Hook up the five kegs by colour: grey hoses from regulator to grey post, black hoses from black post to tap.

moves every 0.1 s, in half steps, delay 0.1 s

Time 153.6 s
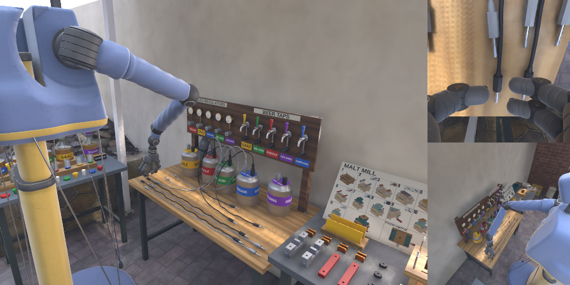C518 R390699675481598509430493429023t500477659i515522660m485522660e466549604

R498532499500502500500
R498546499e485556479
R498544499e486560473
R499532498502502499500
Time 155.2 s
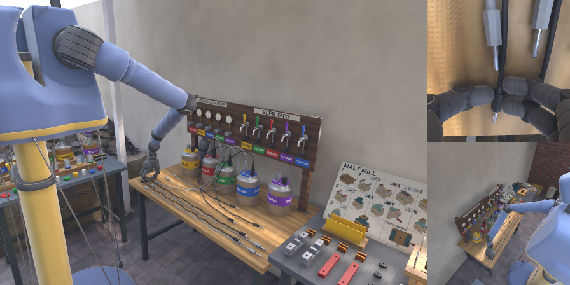C518 R390710675481598510429493430010t500482659i515513660m485515661e463560600

Ri500495500
Ri500495500
hold
Rt500507497i500497498m500496498
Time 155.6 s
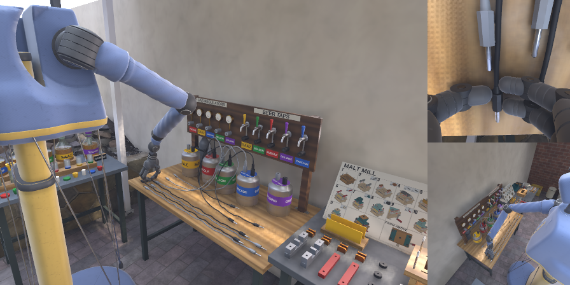C518 R390710675481598510429493430011t500480659i515509660m485516660e463560600

Rt500516492i500491494m500488494
Rt500523486i500484490m500482490
Rt500522486i500483489
Rt500519488i500484491m500483491
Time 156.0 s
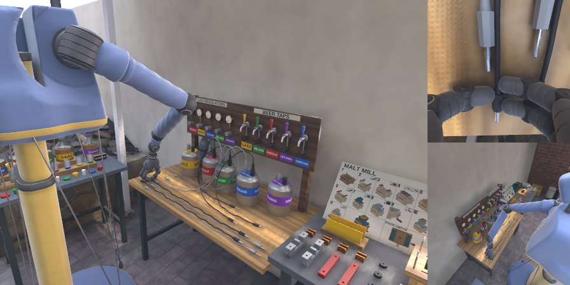C518 R390710675481598510429493430006t500484658i515509660m485515660e463560600

Rt500520487i500484490
R498500499t500522486i500482489m500481489
Rt500523485i500481488m500480488
hold
Rt500523484m500479488
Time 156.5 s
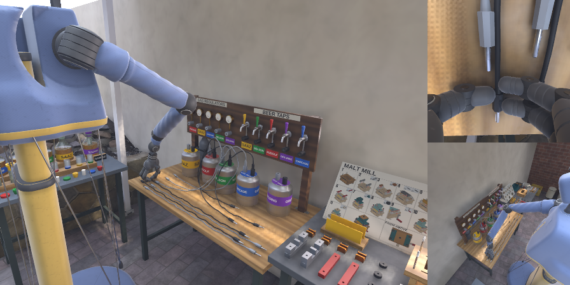C518 R390710675481598510429493430006t500484658i515509660m485515660e463560600

hold
R498492499
R498462499
R503426497500504500500t500522485i500481488m500480488
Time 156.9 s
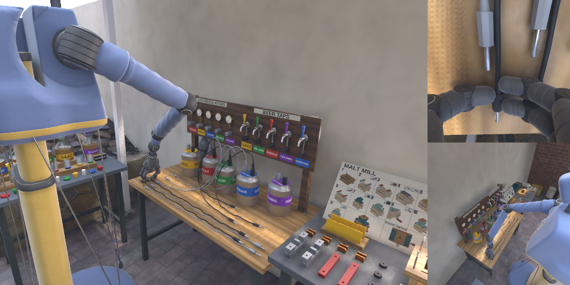C518 R390708675481598510429493430006t500484659i515509660m485515661e463559600

R521406485500516500500t500519488i500483491m500483491
R539404471500532500500t500521486i500482489m500481489e570452456
R560426455500548500500t500523485i500480488m500480488
R570450448500556500500t500524483i500479486m500479487
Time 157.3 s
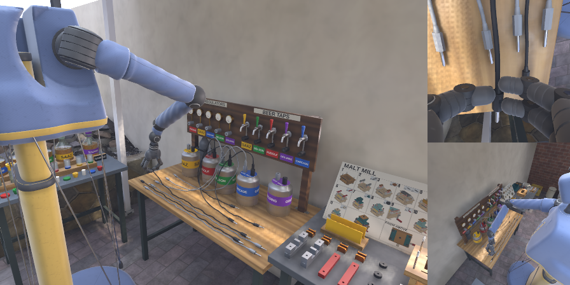C518 R396689671483598514418494443006t500484659i515509661m485514661e475550594

R574460447500558500500
R574462447499560498500e555492419
R574462447499560498500e550488422
R572462447499558498500e544490424
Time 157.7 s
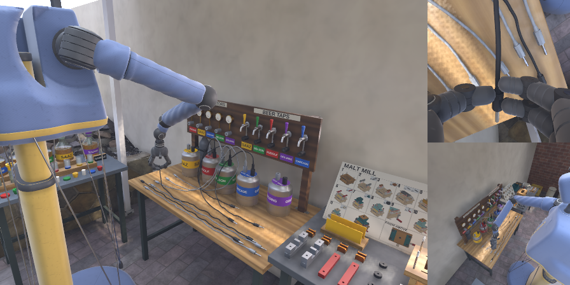C518 R413680659492598520401495486006t500484659i515509661m485515661e489548575

R572462447499560498500e540490425
R572462447498560499500e536488431
R574460447498558499500e532486434
R572462447499558498500e530484439
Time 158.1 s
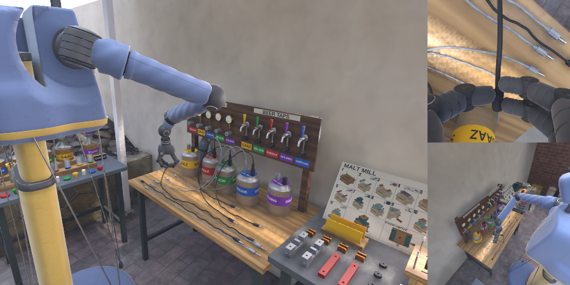C518 R431671647502598521405495531006t500484659i515509661m485515661e499545558

R572462449499560498500e527480444
R572460449499560498500e524478447
R572460449498560499500e521478452
R570462450498558499500e518478457
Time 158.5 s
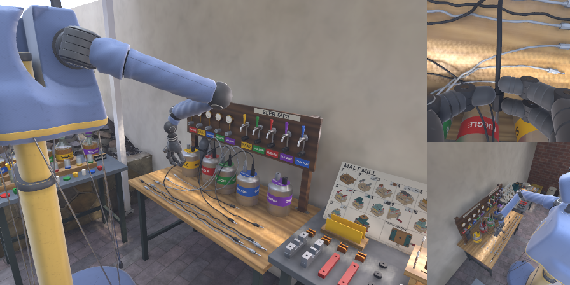C518 R448663635512598519429495570006t500484659i515509661m485515661e505541545

R572460449498558499500e518474457
R572460449498558499500e518464463
R572460449498560499500e522438477
R573460451498560499500e524414489
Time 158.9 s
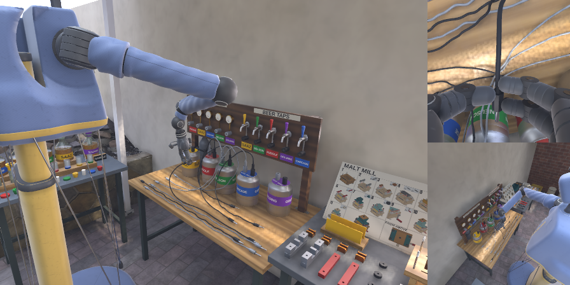C518 R465655623519598511466496594006t500484659i515509661m485515661e509534535

R576458448497560503500e522418475
R578456447498560507500e517458438
R581456444500558513500e512484409
R583456442501556518500e510482395
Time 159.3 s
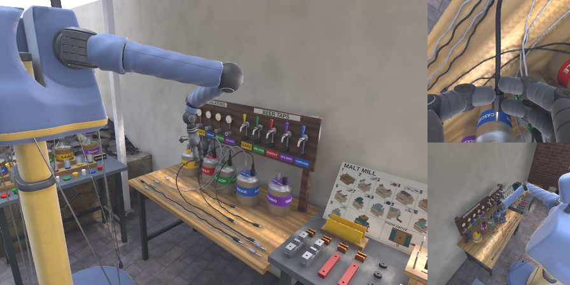C518 R482646612518598501512497599006t500484659i515509661m485515661e514520526

R583456444506552525500t500523484i500480487m500480488e506478381
R583456444511548530500t500521486i500482489m500481489e500480366
R581458444516544533500t500519488i500484490m500483490e491486359
R580462447521542535500t500521486i500482489m500481489e482496363
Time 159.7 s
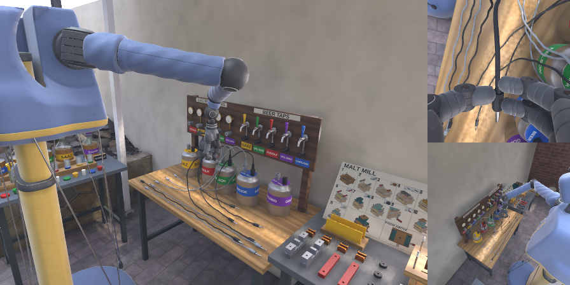C518 R501637599498600503550498587006t500484659i515509661m485514661e516515500

R583470448526540536500t500523484i500480487m500479488e474500366
R584476447529540533500t500524483i500479486m500478487e468506374
R587482449532540530500e466510387
R589488448534540529500
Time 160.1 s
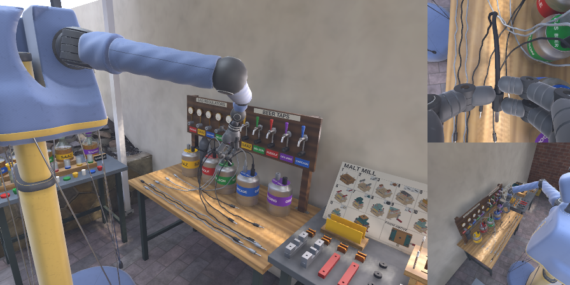C518 R519631588476594526575501566005t500484659i515508661m485514661e510514471

R588492453537540524500
R588496453540540521500
R590500452541540519500
R587502455542540515500
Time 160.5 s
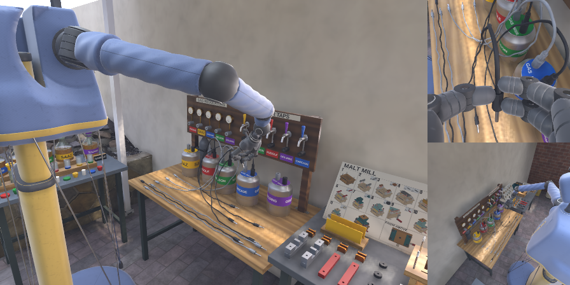C518 R540629578472577558591502541005t500484659i515508661m485514661e502517449

R578502460541538511500e465528446
R572502462538534507500
R567504467537532504500
R564506470536532502500
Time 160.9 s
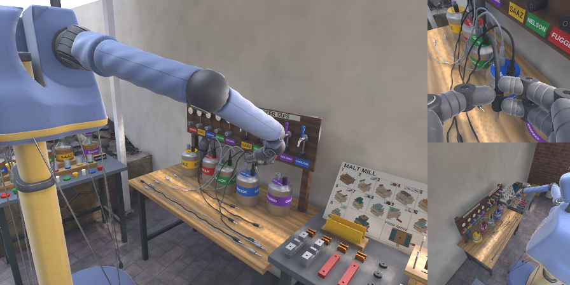C518 R559629569485555582599503516005t500484659i515508661m485514661e494522437

R563504475534532502500
R581508490535532500500
R603516509537532497500
R601520537528526496500e507602573
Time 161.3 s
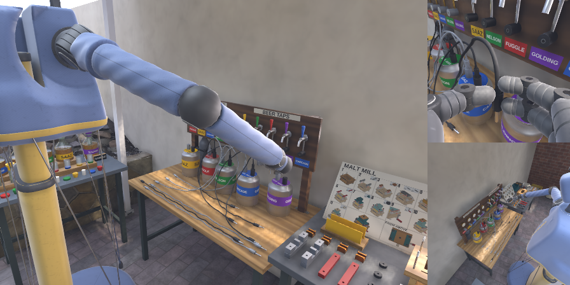C518 R577629566504532595600503495005t500484659i515508661m485514661e489533434

R586522558516516497500e514592590
R568518565508510498500
R548516556
R526506536
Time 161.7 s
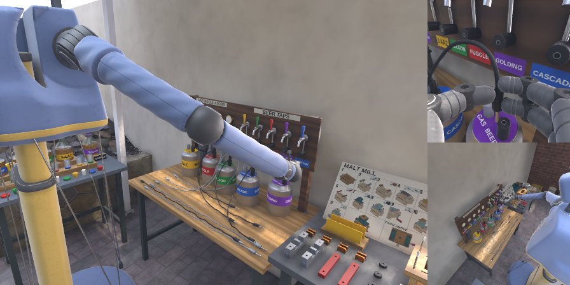C518 R597634576514522597599503485005t500484659i515508661m485514661e492550450

R505502515
R495498504i500480487m500479487
Rt500521486i500482489m500481489
Rt500518489i500484491m500484491
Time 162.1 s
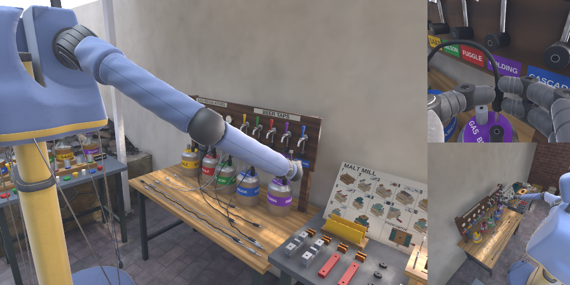C518 R599634579515522596599502484005t500484659i515508661m485514661e493552455

hold
R497498503t500519488
R495498504
hold
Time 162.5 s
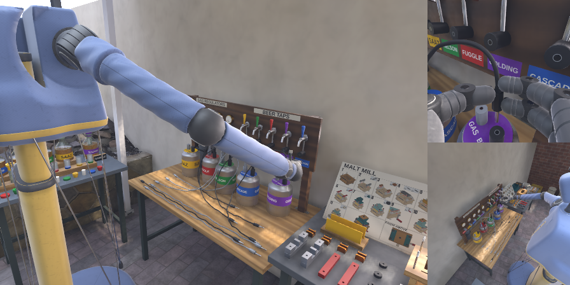C518 R599635580515522596599502484005t500484659i515508661m485514661e493553456

hold
hold
R497510497504498499500
R498522494506498498500e491546534
R499522496504500499500t500520487i500483489m500483490
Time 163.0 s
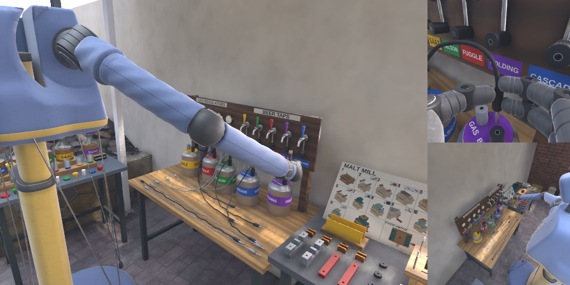C518 R599636579514521597599502485005t500484659i515508661m485514661e493554457

R498514501t500519488i500484490
R496510501
R496508501
R496506501
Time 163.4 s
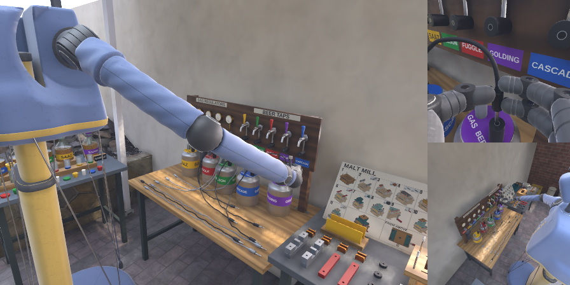C518 R599641579514519597599502485005t500484659i515508661m485514661e491559459

R498506501
R496504501t500521486i500482488m500482489
Rt500523484i500480487m500480488
Rt500525482i500479485m500478486
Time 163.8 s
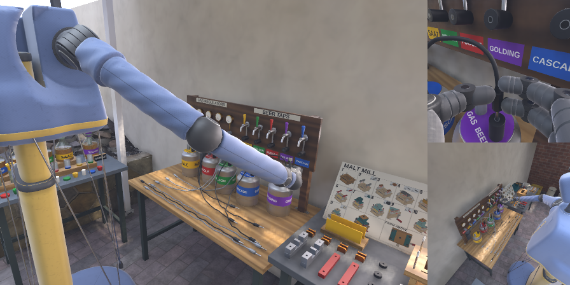C518 R599643579514519597599502485005t500484659i515508661m485514661e491561461

hold
R496496499i500479486
R498504499
R498512499
R496518499
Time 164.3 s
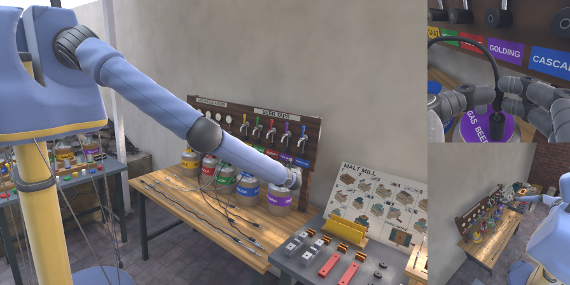C518 R599644579514519597599502485005t500484659i515508661m485514661e491561461

R496524499
R496524501
R496528499
R496528499
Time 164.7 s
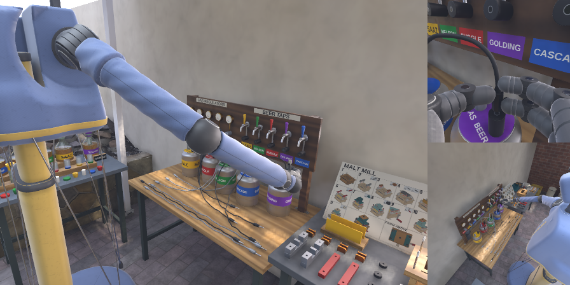C518 R599646579514519597599502485005t500484659i515508661m485514661e491563464

R496518501
hold
hold
R496508499
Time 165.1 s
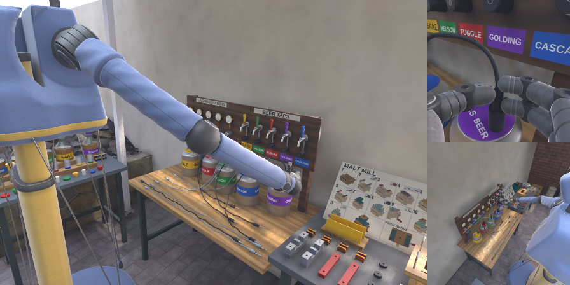C518 R599649579514519597599502485005t500484660i515508661m485514661e491565466

R494502500
hold
hold
R494500500m500478487
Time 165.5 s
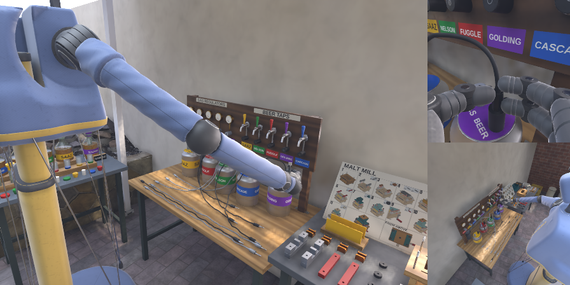C518 R599649579514519597599502485005t500484660i515508661m485514661e491565466

R494498500t500518487i500487490m500485490
R494494500t500504495i500502496m500497496
R494490500t500494499i500512499m500506499
R496480499t500492499i500513499m500507499
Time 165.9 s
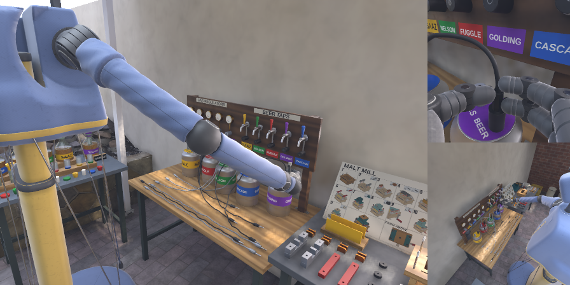C518 R599649579514519597599502485006t500484659i515509661m485515661e491564465

R498470499t500491501i500512500m500508499
R496468499t500496500i500506500m500504500
R494468502t500499500i500501500
R496478501t500501500
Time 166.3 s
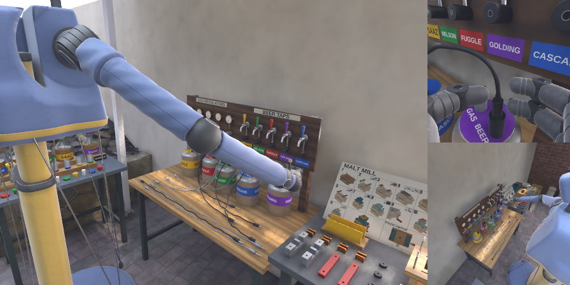C518 R599644579515519597599502485024t500476658i515523660m485522659e491562461

hold
hold
hold
hold
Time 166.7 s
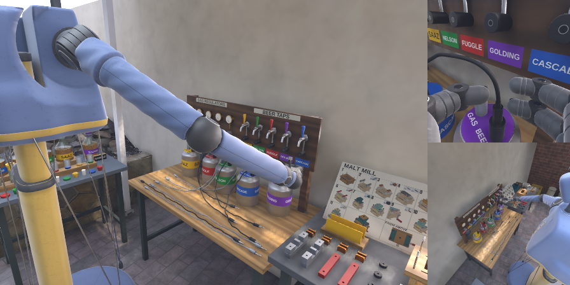C518 R599642579515519597599502485023t500477658i515522659m485522660e491560460

R495494497
R497494497
hold
R496496501
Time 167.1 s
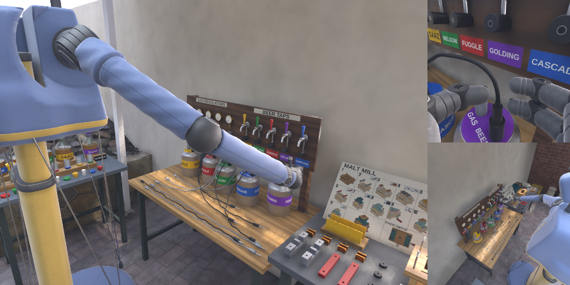C518 R599641578514519597599502485023t500477658i515522659m485522660e491560460

hold
hold
R488494462
R479492423496496501500
R465484398484490501500
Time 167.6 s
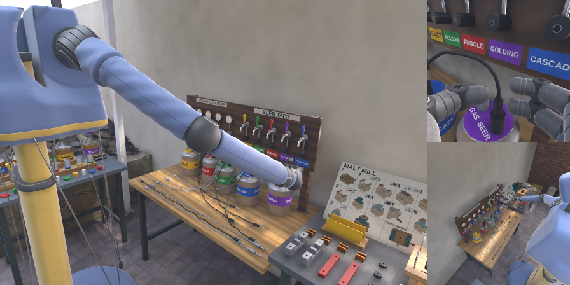C518 R598642573514520597599502485023t500477658i515522659m485522660e490560457

R452476395471482502500
R446470405461476503500e515396445
R444468417454472501500e518402463
R441474422452470500500e520416482
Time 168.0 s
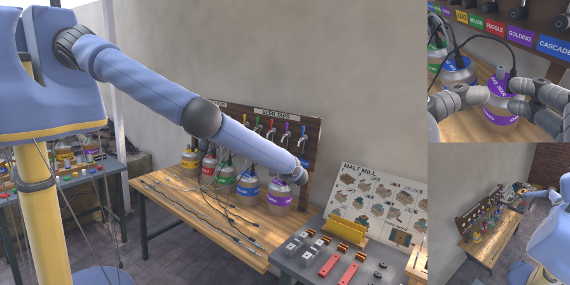C518 R588638552501542591600501498023t500477658i515522659m485522660e490542440

R440482426451468498500e521438500
R444496433451468496500e524452516
R447512436450468494500
R452528444452466492500
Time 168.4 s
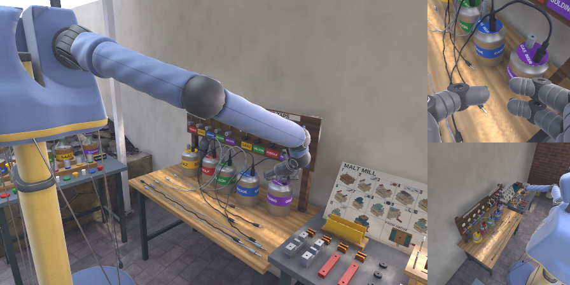C518 R575637535486570570598501518023t500477658i515522659m485522660e491526434

R455544447450466488500
R459560454449468484500
R460574458451468481500
R462582463452468479500
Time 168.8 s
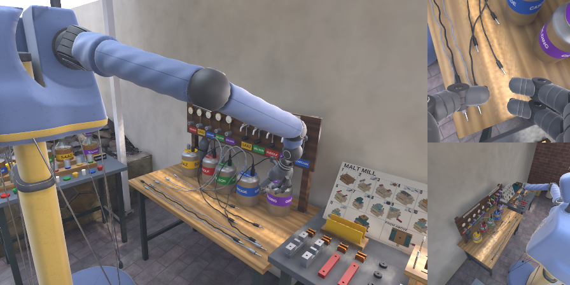C518 R566649522483591537591501541023t500477658i515522659m485522660e495521438

R464590463453468475500
R467594466456468473500e513526538
R464602465458468471500e512532538
R467604468462472470500e507542536
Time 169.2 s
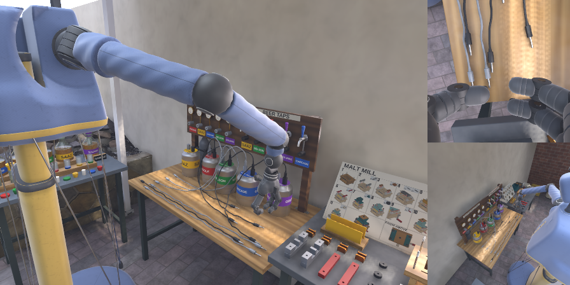C518 R559671513496600503579502561023t500477658i515522659m485522660e497525444

R471610473469476472500e506554542
R480602481480484481500
R491582492491492490500
R496552499
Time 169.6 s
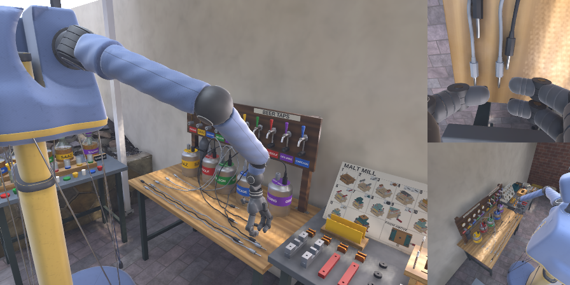C518 R555694507513598484570503572023t500477658i515522659m485522660e499534451

R496518501499498496500
R498498501
hold
hold
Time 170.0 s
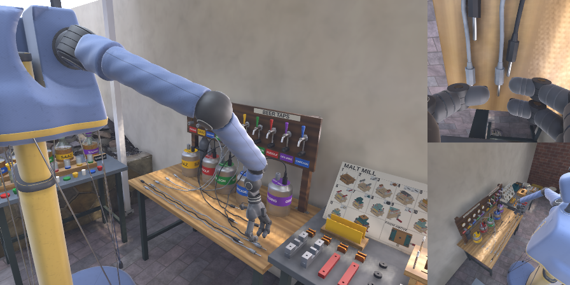C518 R555699507515598484569502573023t500477658i515522659m485522660e498539454

R493472506
R488436516502502499500
R476438537503504497500
R456472563507508494500e505498509
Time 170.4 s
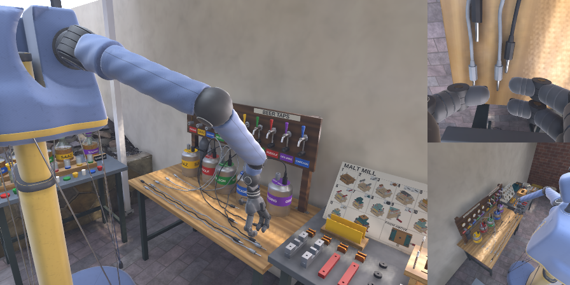C518 R554691509515598485569500572023t500477658i515522659m485522660e498535451

R458518561505506494500
R480550531
R495546506
R498518501
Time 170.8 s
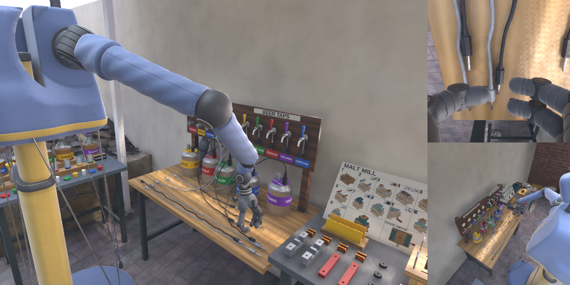C518 R547697519517598486572497570023t500477658i515522659m485522660e499538455

hold
hold
R498500501
R506524500497502505500
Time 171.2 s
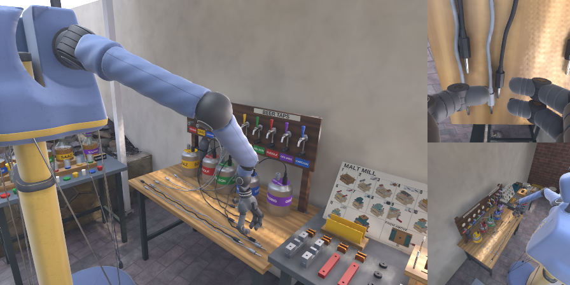C518 R547698519518598487572497570023t500477658i515522659m485522660e499540455

R514546498496502507500
R513546502497500505500
R512532507499500502500
R515512514
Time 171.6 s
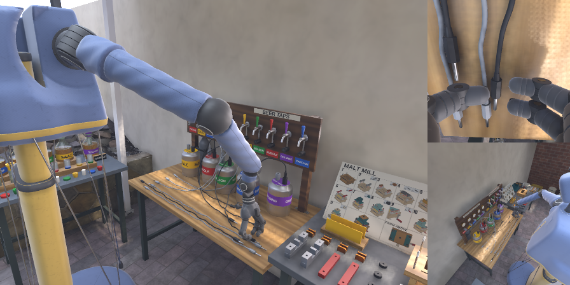C518 R550707519513598484572501569023t500477658i515522659m485522660e499545462

R516500520e508510535
R519494521
R518494524
R499498517503500495500
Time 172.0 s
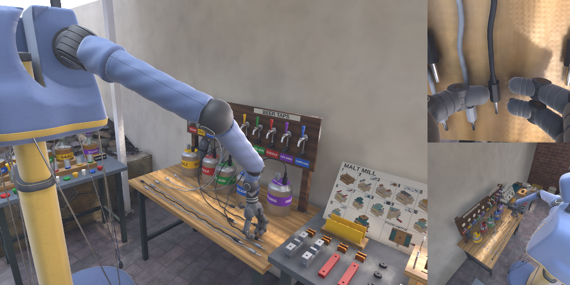C518 R555708523513598485572501569023t500477658i515522659m485522660e501547468

R480500510508500491500
R482504501
R492506500
R497504503
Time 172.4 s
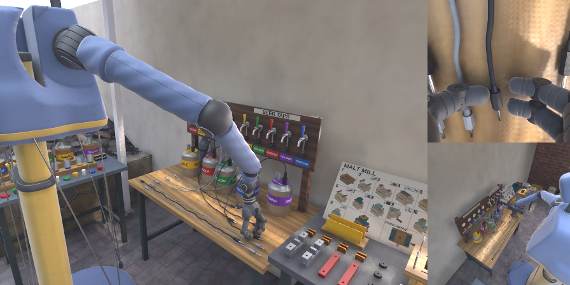C518 R553709525516598488572496569023t500477658i515522659m485522660e500548466

hold
R498498501499500498500
hold
R498496499i500500501
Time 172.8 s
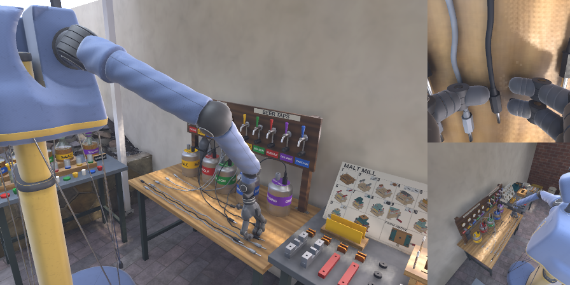C518 R553710526517598488572496569023t500477658i515522659m485522660e500549467

Rt500500501
hold
hold
R498498501
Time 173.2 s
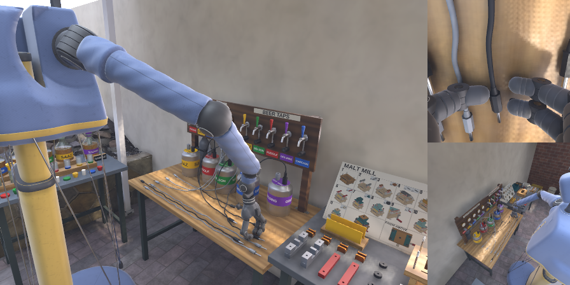C518 R553710525517598488572496569023t500477659i515522660m485522660e499548467

hold
hold
R497494497500490500500
R496492493500480500500
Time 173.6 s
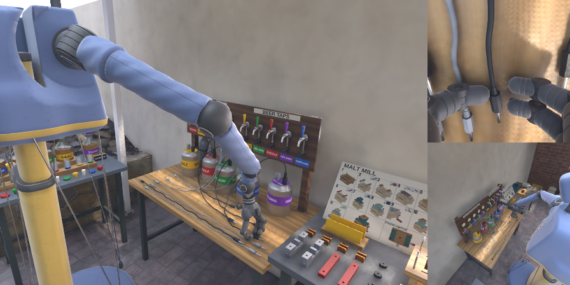C518 R553710525517598488571496570023t500477659i515521660m485522660e499549467

R496496493500476500500t500500499
R494500493500478500500
R496500495500488500500
hold
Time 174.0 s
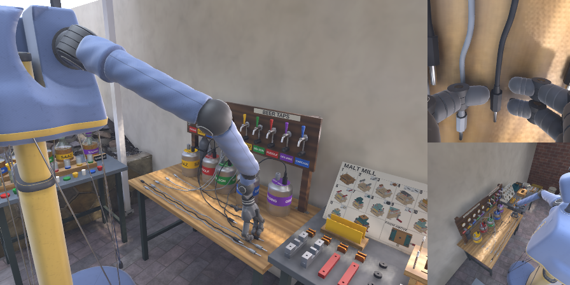C518 R552710524518598491559496581023t500477658i515522660m485522660e499547464

hold
hold
hold
Rt500501500i500499500
